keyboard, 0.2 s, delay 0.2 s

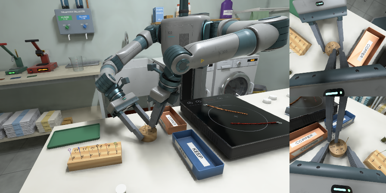R -14 358 520, 62 64 -45, -59 0 -81, 69. L 16 324 525, -29 93 21, 59 1 81, 12. Camera 382, -2 38 93, 100 6 0

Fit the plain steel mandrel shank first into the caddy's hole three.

R> z14 L> d5 r15 s4
